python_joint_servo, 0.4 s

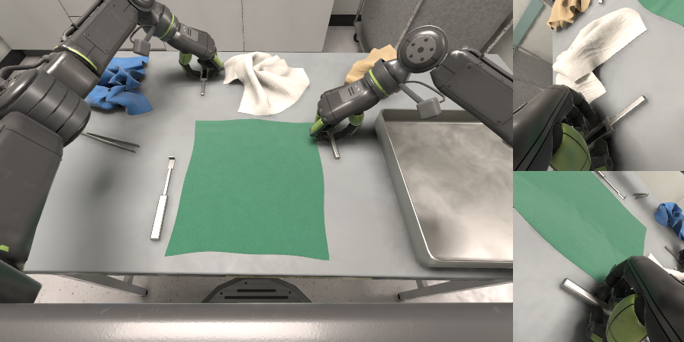R joints 64 50 -62 100 104 -76 -52, 440 -162 815, 1 1 -100, -8 100 1, 1, tips 18 34 106, 19 58 107, 6 43 72, -10 40 64, -21 39 58. L joints 78 17 -62 36 98 -76 -79, 654 133 816, 16 -1 -99, -4 100 -2, 8, tips 17 -30 106, 18 -62 107, 6 -43 74, -10 -40 66, -22 -39 59. Torso joints 291. Base. Head 0 58. Camera 92 -1 1245, 53 0 -85, 0 -100 0
right.servo_j([1.123, 0.877, -1.077, 1.738, 1.813, -1.329, -0.906])
right.gripper.move(0.001)
right.move_thumb(0.018, 0.034, 0.106)
right.move_index(0.019, 0.058, 0.107)
right.move_middle(0.006, 0.043, 0.072)
right.move_ring(-0.010, 0.040, 0.064)
right.move_little(-0.021, 0.039, 0.058)
left.servo_j([1.365, 0.303, -1.074, 0.624, 1.709, -1.334, -1.376])
left.gripper.move(0.008)
left.move_thumb(0.017, -0.030, 0.106)
left.move_index(0.018, -0.062, 0.107)
left.move_middle(0.006, -0.043, 0.074)
left.move_ring(-0.010, -0.040, 0.066)
left.move_little(-0.022, -0.039, 0.059)
torso.move(0.291)
base.move(0.000, 0.000, 0.000)
head.move(-0.002, 1.013)

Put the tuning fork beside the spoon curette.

right.servo_j([1.142, 0.878, -1.066, 1.744, 1.823, -1.347, -0.891])
right.gripper.move(0.000)
right.move_thumb(0.018, 0.039, 0.104)
right.move_index(0.019, 0.053, 0.105)
right.move_middle(0.006, 0.043, 0.068)
right.move_ring(-0.010, 0.040, 0.060)
right.move_little(-0.021, 0.040, 0.055)
left.servo_j([1.378, 0.311, -1.071, 0.644, 1.705, -1.347, -1.354])
left.gripper.move(0.000)
left.move_thumb(0.018, -0.034, 0.105)
left.move_index(0.019, -0.057, 0.106)
left.move_middle(0.006, -0.043, 0.068)
left.move_ring(-0.010, -0.040, 0.061)
left.move_little(-0.020, -0.039, 0.054)
